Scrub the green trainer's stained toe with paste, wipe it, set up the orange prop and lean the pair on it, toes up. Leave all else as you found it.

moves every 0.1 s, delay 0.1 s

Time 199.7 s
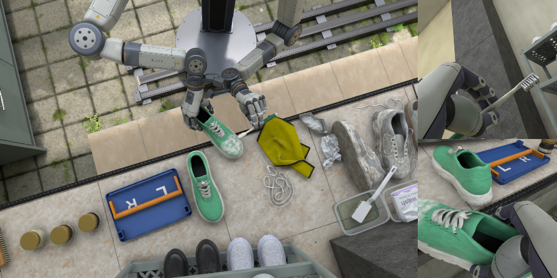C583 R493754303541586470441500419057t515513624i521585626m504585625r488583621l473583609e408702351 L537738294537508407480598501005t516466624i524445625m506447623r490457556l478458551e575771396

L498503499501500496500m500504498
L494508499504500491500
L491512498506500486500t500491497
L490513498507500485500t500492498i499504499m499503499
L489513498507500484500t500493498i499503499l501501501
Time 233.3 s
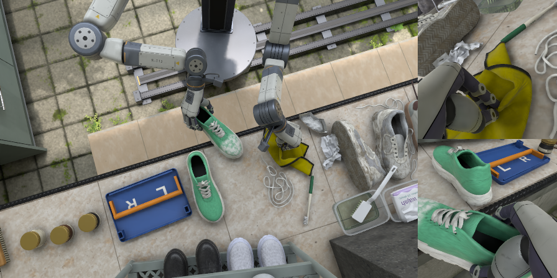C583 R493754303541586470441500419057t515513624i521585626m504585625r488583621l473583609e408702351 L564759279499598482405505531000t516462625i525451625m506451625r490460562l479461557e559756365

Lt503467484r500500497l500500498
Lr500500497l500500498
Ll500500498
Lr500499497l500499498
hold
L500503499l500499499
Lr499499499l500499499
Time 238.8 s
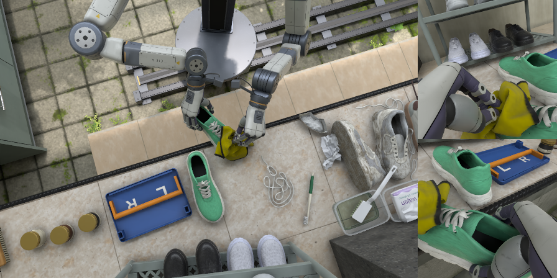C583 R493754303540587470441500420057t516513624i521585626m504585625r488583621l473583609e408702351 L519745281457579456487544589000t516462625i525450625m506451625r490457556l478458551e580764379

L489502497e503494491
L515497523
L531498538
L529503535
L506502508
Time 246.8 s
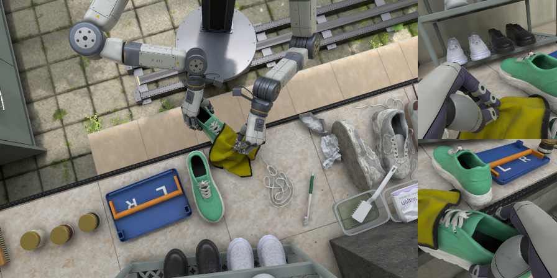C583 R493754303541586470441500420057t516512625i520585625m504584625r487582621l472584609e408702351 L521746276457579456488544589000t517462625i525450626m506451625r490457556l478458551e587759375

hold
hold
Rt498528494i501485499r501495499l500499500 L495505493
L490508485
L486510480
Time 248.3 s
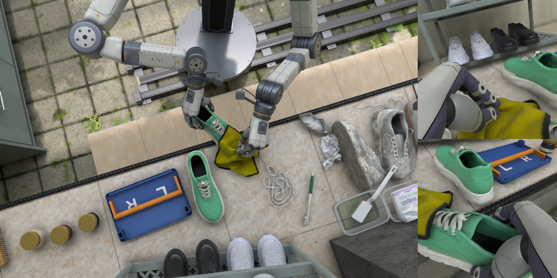C583 R494753304541586471442501419057t514511624i521584626m504584625r488582621l473583609e408702351 L522748272457578456488544589000t517461625i525450626m506451625r490457556l478458551e588758373

L513499516
Rt504530495i499488500l500501500 L524499529
Rt509531495i499491500r500495499 L521503529
Rt513532495i499494500m499494499 L501502509
Rt518534495i499496499m499496499r499496499l499498501 L479501488
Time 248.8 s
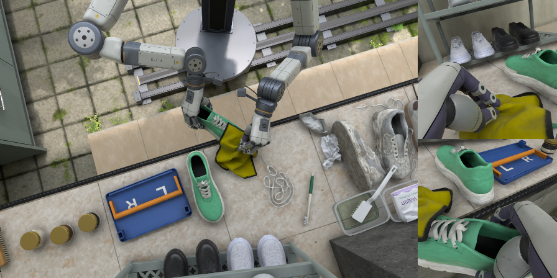C583 R494753304542586471443500418057t504508623i521579626m505582625r489584621l473584609e407702351 L526748277457578455488545589000t517461624i525450626m506451625r490457556l478458551e592759378

Rt518534495r499496500 L465504475
Rt515534494i499493499m499495499 L467506475
Rt509532494i499488499m499493499r500496500 L489503498e493499496
Rt505531494l500501500 L514496521e518503513
Rt504530494m500492499r500496499 L528498536e531506526
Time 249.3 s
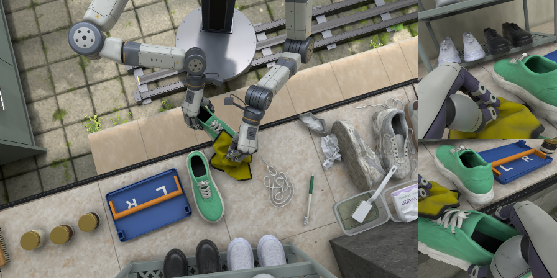C583 R494754303541586471442500418058t517511624i521584626m504584625r488583621l472582610e407702351 L516749271457579456488544589000t517461625i525450626m506451625r490457556l478458551e582758371

L527505535
L505507512
L479503486
L463503471
Rt500529494i500485499 L464507474
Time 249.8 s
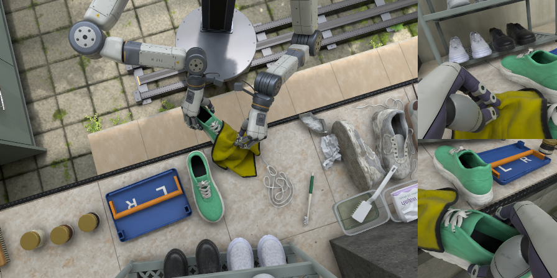C583 R494753303540587470441500419057t520512624i520585625m504584625r487581621l472584610e408702351 L521747279457578455487544589000t517461624i525449626m506451625r490457556l478458551e588760377

Rt497528494r501499500 L485507496
L510504520
Rt498528494r501496500 L525505534
L526508535e529507529
L505507512e508502509
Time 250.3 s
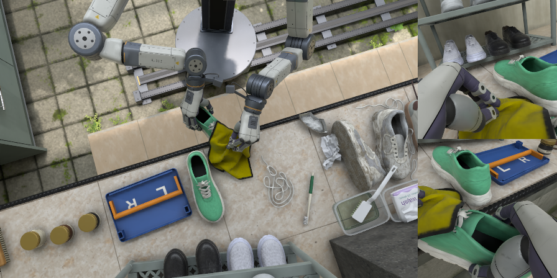C583 R493754303540586470441500419057t517513624i520585625m504585625r488583621l472584610e408702351 L518746280457578455488545589000t517460624i525449626m506450625r490457556l478458551e585761377

L480500486e482497485
L464502472e467495474
Rt498528494 L463505471
L476491482
L493469493
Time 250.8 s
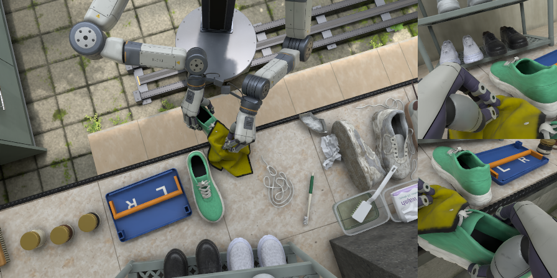C583 R493753303540587470440499420057t518513624i520586625m503584625r487582621l472584610e408702351 L511746276457579455488544589000t517461624i525449626m506451625r490457556l478458551e580760372

Rt497528494i501485499 L504449500
R501500500 L507446502
L506447501e499477474
L505451501e499476475
L504469501
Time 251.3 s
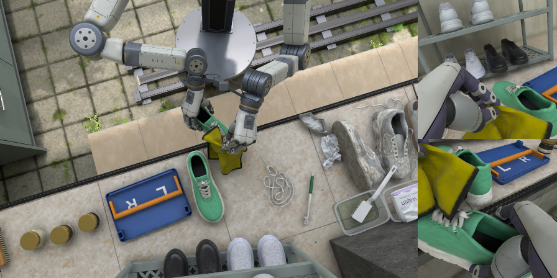C583 R493754303540586470441500419057t516513624i521585625m504585625r488583621l472584610e408703351 L511724275457579456488544589000t517461624i525449626m506451625r490457556l478458551e576751361

L501488501
hold
L500500500
hold
hold
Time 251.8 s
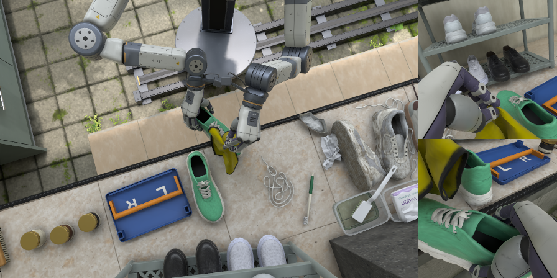C583 R493754303541586470441500419057t516513624i521585625m504585625r488583621l472584610e408702351 L511716275457579456488544589000t517461624i525449626m506451625r490457556l478458551e576747357

hold
L501501500
hold
hold
hold
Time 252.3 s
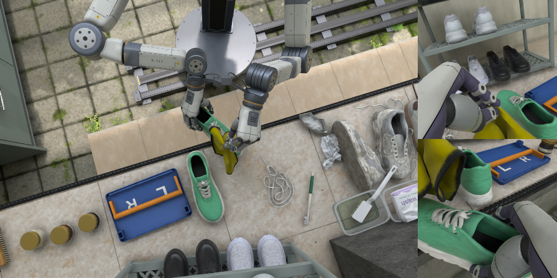C583 R493754303541586470441500419057t516513624i521585625m504585625r488583621l472584610e408702351 L512716275457579456488544589000t517461624i525449626m506451625r490457556l478458551e576747357

L521500498504491501500
L541499497507481501500
L552498497509477502500
L552499497509477502500
L552499496509477501500e508491494
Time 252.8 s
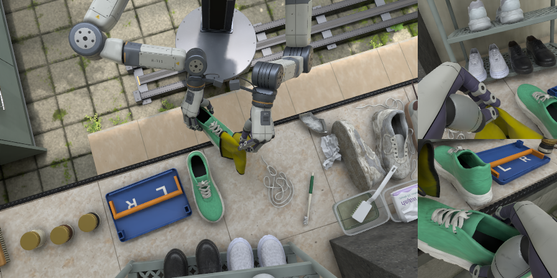C583 R493754303541586470441500419057t515513624i521585625m504585625r488583621l472584610e408702351 L525716274465582454469536588000t517461624i525449626m506451625r490457556l478458551e577747356

L552499496509476501500e509488492
Rt498528494 L551498496509477501500
L552499496510477501500
L552499496510477501500
L549502496509477501500
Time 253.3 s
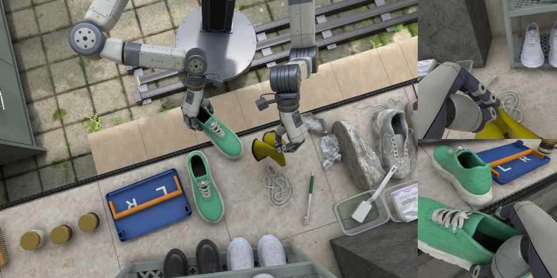C583 R493754303541586470441500419057t515513624i521585625m504585625r488583621l472584610e408702351 L553716273481588457434521572000t517461624i525450626m506450625r490457556l478458551e581742353

L541510497509477501500
L532521497509478501500
L519532498508480501500
L508540499507482501500e493508504
L501544499506484501500e491510506
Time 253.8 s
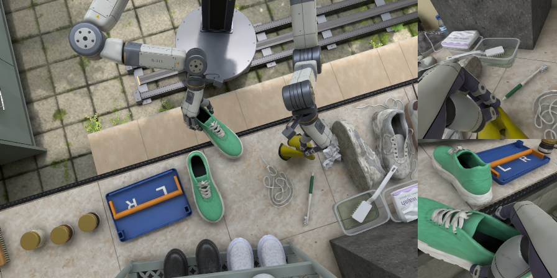C583 R493754303541586470441500419057t515513624i521585625m504585625r488583621l472584610e408702351 L573724272494594467410509543000t517461624i525450626m506450625r490457556l478458551e582739351

L499544499505486501500e490512507
L499542499504490501500
L499539500502494500500
L500538500
L500536500
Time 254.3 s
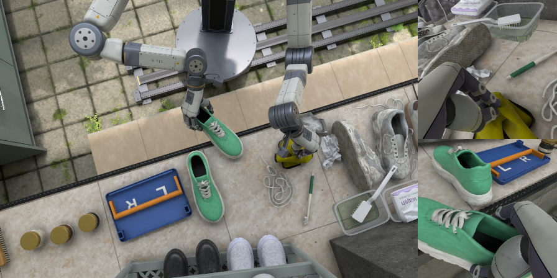C583 R493754303541586470441500419057t515513624i521585625m504585625r488583621l472584610e408702351 L573746271499596473403505524000t516461624i525450626m506450625r490457556l478458551e577745355

L500523500
hold
hold
hold
hold
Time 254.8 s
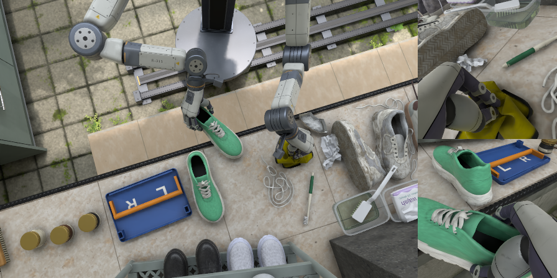C583 R493754303541586470441500419057t515513624i521585625m504585625r488583621l472584610e408702351 L573756271499596473403506523000t516461624i525450626m506450625r490457556l478458551e577749359

Lt496506499i500494501m499494500
Lt494519501
Lt494521502i499494502m499494500
Lt495523501i499494501m500494500
Lt496520499i498494501m500494500
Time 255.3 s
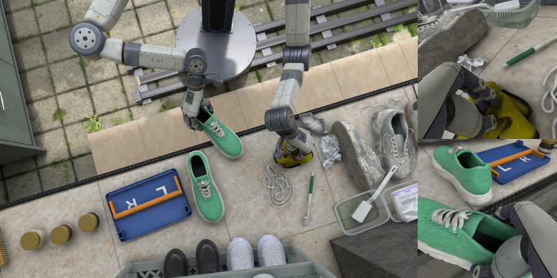C583 R493754303541586470441500419057t515513624i521585625m504585625r488583621l472584610e408702351 L573756271499596473403506523015t512475625i525444627m505445625r490457556l478458551e577749359

Li498494500m500494499
Li498493501m500493500
Lt500503499i497491501m500492500
Li498490501m499491501
Li499491501m499492501
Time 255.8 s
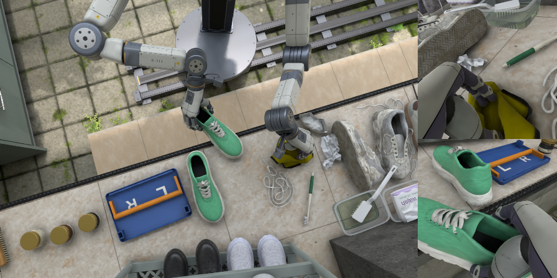C583 R493754303541586470441500419057t515513624i521585625m504585625r488583621l472584610e408702351 L573756271499596473403506523042t508493624i522435628m505435624r490457556l478458551e577749359

Li500491500
Li500491500
Li500492500
L500499500i500490500
L500495500i500491499
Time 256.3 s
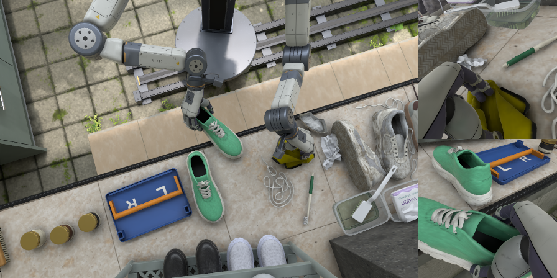C583 R493754303541586470441500419057t515513624i521585625m504585625r488583621l472584610e408702351 L573755271499596473403506523053t509493624i520422628m504428625r490457556l478458551e577749359

L501490500i500492499
L502485502i500492499
L504477504i500490498
L507467506i500491498
R502494498500502500500 L508460507498501499500i501493498e501491492
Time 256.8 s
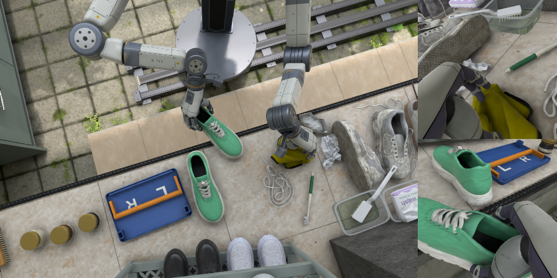C583 R493754303541586470441500419057t515513624i521585625m504585625r488583621l472584610e408702351 L574749272499596473403506523061t509494624i520409627m504428625r490457556l478458551e577747357

R504482492500505500500 L509460508493503498500e504496498
R510477484500509500500 L508463508488506497500i500498500
R518482475499513501500 L509468507483509495500
R525492471499514501500 L508473506480510494500
R527497468499515500500e550499482 L507478505479510494500
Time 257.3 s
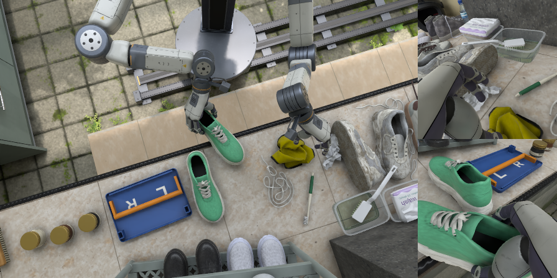C583 R497747297536587466432500427057t513513624i521585626m504585625r488583621l472584610e416700346 L578729276501591458406514530065t509494624i521401626m504427625r490457556l478458551e582746357

R527500468499515500500t502528495m501491499 L505480505479510494500
R527499467499515500500 L504481505479511494500
R527499468499514500500 L505481504480511494500
R527499468499514500500 L506482503479510494500e527508528
R527500468499515500500 L505485503483508495500
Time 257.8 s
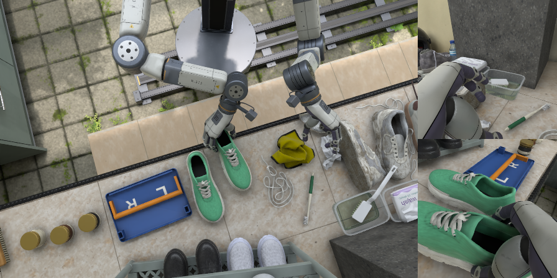C583 R511747279525587458415499448057t513512624i521584626m504584625r488583621l472584610e443701340 L581718277499570428415537537065t509494624i521401626m504427625r490457556l478458551e593753370

R527501469499515500500 L503492502491505498500
R523504473499512500500 L500497501497502500500
R515509482498508500500t503529494i499487499
R507512491498504500500
R502515496 L500500500
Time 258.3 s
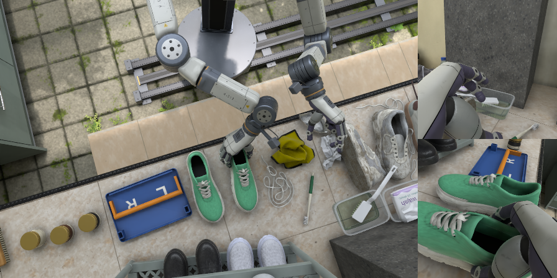C583 R523749265515587453405499468057t513512624i521584626m504584625r488583621l472584610e472702342 L582713277496558418420547537065t509494624i521401626m504427625r490457556l478458551e599754376

R500513499
R500507500
hold
hold
hold
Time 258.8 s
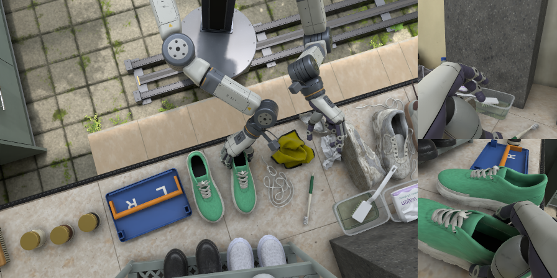C583 R524754264515586452405499469057t516513624i520585626m504584625r488582621l472584610e474705343 L582713277496558418420547537065t509494624i521401626m504427625r490457556l478458551e599754376

R500503500t499524496i500487500m500492499r501496499
R500503500500500501500t499510499i500495500m500497500r500498500
Rt500499500i500501500m500501500r500501500l500501500
Rt500497500i500503500m500503500r500503500l500503500
Rt499496500i500504500m500505500r500505500
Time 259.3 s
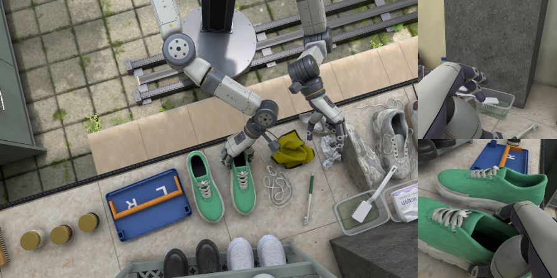C583 R524754264514586452405498469061t518510624i520587626m504586625r488583621l472584610e475705343 L582713277496558418420547537065t509494624i521401626m504427625r490457556l478458551e599755376

Rt498485500i500514500m500514500r500512500l500509498
Rt497484499m500512500r500511500
Rt498490499i500504499m500505499l500508497
Rt499499500i501498500m500498500
R500500500t500503500i501498499l500503499
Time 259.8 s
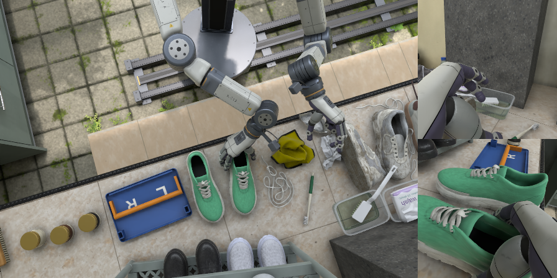C583 R524754264514587452405498469088t515495624i520598626m504598625r488596621l472595607e475705344 L582713277496558418420547537065t509494624i521401626m504427625r490457556l478458551e599755376

Ri500498499
Ri500498500
hold
hold
R499483504t499512501i500490500m500491500r500489500l500492503e495487495
R498465507t499514501i500489500m500488500r500487500l500489503
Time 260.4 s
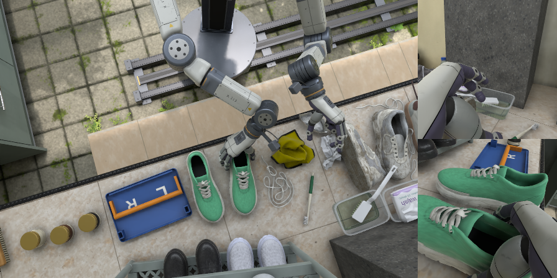C583 R524754264514587452405498469082t516498624i521596626m504595626r488596621l472597606e475705343 L582713277496558418420547537065t509494624i521401626m504427625r490457556l478458551e599755376

R496455509t500513500i500490499m500488499r500487500l500490502
R495456509501498500500t500509500i500489500m500488500r500488500l500487500
R489456504502492501500t500495500i500488500m500488500r500488500l500488500
R481458499504486502500i500488500m500489500r500490500l500489500
R473461495506479504500t500504500i500499500m500501500r500498500l500498500e454475495
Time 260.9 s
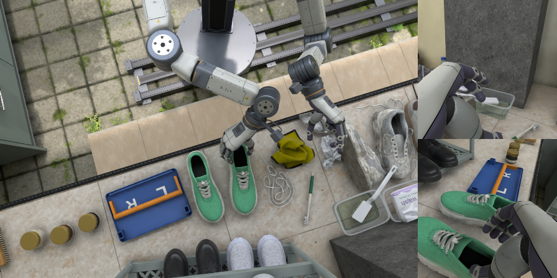C583 R520731268517587454408498462051t515510625i521576625m504575625r488574621l472576609e466694340 L582713277496558418420547537065t509494624i521401626m504427625r490457556l478458551e599755376

R469463492507474504500t501519498i500498499m500501499r500501500e448475498
R468465490507473504500t500508499i500497500m500497500r500499500l500499500e449478502
R470468490506474504500t500502500i500498500m500498500r500497500e457481504
R481480494504483503500t500510498i500492499m500495499e473491504
R493492497501493501500t500504500i500499500m500498500e489497502
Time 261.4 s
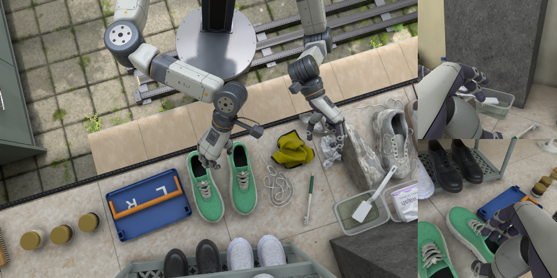C583 R505714264526593474432498426039t515518624i521571625m504572625r488571621l472573609e441682339 L582713277496558418420547537065t509494624i521401626m504427625r490457556l478458551e599754376

Rt500501500i500501500m500500501
Rt501508499i500496500m500497500
Rt500499500i500501500m499500500
Rt500507499i500496499m500497499
Rt499496501i500503500m500501500
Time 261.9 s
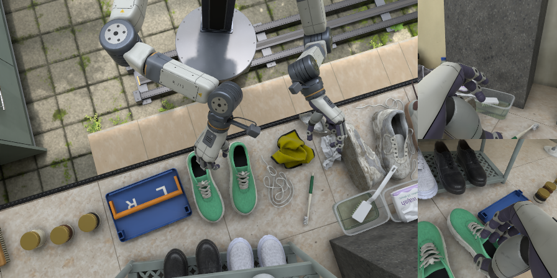C583 R505713264526593475435498424027t516526623i521568625m504569625r488570621l472573609e439682340 L582713277496558418420547537065t509494624i521401626m504427625r490457556l478458551e599754376

R500501500i500502501
hold
R499501500
hold
hold
hold
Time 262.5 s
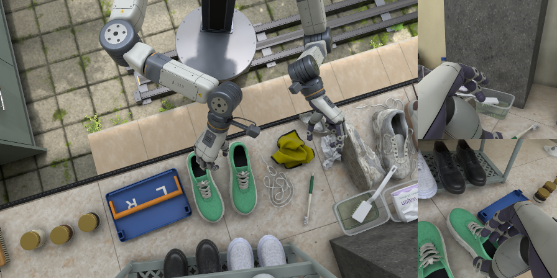C583 R504713264526593475434498424031t515524624i521570626m504570625r488570621l472573609e439682340 L582713277496558418420547537065t509494624i521401626m504427625r490457556l478458551e599754376

B501498501
B503491503
B507481505
B511470508
B514460511
B516452513
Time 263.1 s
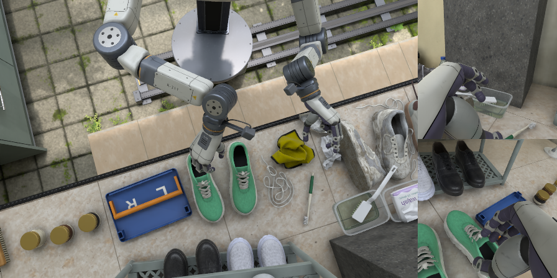C583 R500713262526593475436498424031t515524624i521570626m504570625r488570621l473573609e433682336 L578713276497558418419546536065t509494624i521401626m504427625r490457556l478458551e593754375

B518445514
B520441516
B520437517
B519435517
B518435517
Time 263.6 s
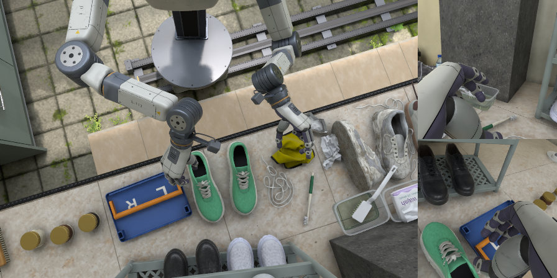C583 R480713253528593477440498420031t515524624i521570626m504570625r488570621l473573609e409682324 L556713271501558418417547531065t509494624i521401626m504427625r490457556l478458551e566754371

B517438517
B515442516
B513446514
B511453512
B508462510
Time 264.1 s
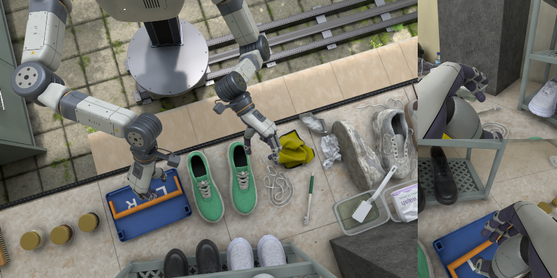C583 R458713244529593478445498417031t515524624i521570626m504570625r488570621l473573609e383682310 L533713267507558419416547526065t509494624i521401626m504427625r490457556l478458551e537755367

B504478507
B502494504
hold
hold
hold
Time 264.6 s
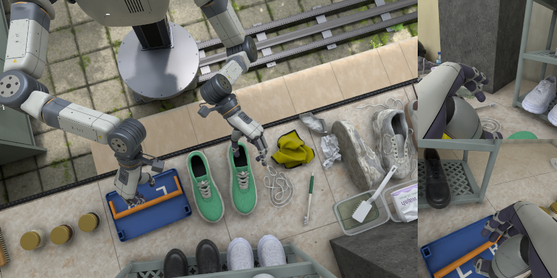C583 R452713241530593479447498415031t515524624i521570626m504570625r488570621l472573609e375682306 L527713266508558419415547524065t509494624i521401626m504427625r490457556l478458551e528754366

hold
hold
hold
hold
hold
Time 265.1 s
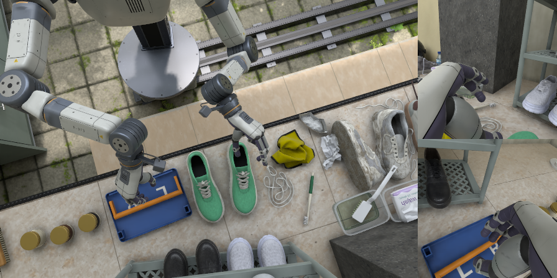C583 R452713241530593479447498415031t515524624i521570626m504570625r488570621l472573609e375682306 L527713266508558419415547524065t509494624i521401626m504427625r490457556l478458551e528754367

R488508496501490503500
R477517493502479506500
R470521490502474507500
R471520490502474507500
R474520487501474507500
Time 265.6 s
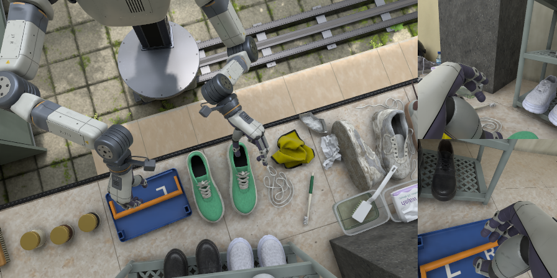C583 R444719239527595488468497405031t515524624i521570626m504570625r488570621l473573609e365685306 L526713266508558419415547524065t509494624i521401626m504427625r490457556l478458551e528754366

R475520483501474507500e478508504
R476520476501474508500
R478519471500474508500
R482522470499476507500
R485527472498479506500
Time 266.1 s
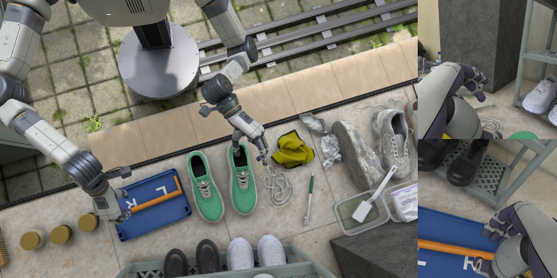C583 R431729229517599500515498401031t515524624i521570626m504570625r488570621l472573609e356690307 L526713266508558419415547524065t509494624i521401626m504427625r490457556l478458551e528755366

R490533481499486504500
R496535491
R499525498499498501500
hold
hold
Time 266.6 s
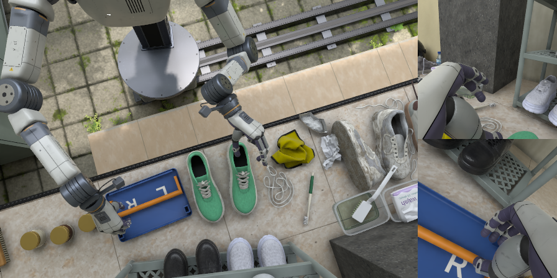C583 R427744221511599502536498407031t515524624i521570626m504570625r488570621l472573609e361699307 L526713266508558419415547524065t509494624i521401626m504427625r490457556l478458551e528755366

hold
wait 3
R500499500
hold
hold
hold
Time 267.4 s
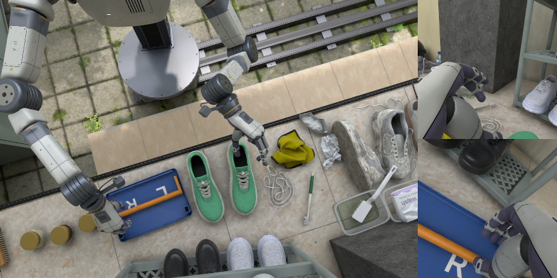C583 R427744221510599501536498407031t515524624i521570626m504570625r488570621l472573609e360699307 L526713266508558419415547524065t509494624i521401626m504427625r490457556l478458551e528755366

R500514500e501503500
R500527501
R500532501
R500528501
R501520500
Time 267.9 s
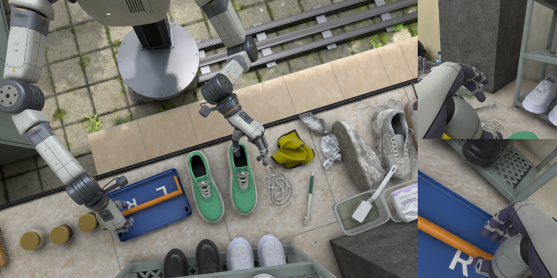C583 R426753221510599502536498407031t515524624i521570626m504570625r488570621l472573609e361702307 L526713266508558419415547524065t509494624i521401626m504427625r490457556l478458551e528754367

R501514501
R500507500
hold
hold
R500500500
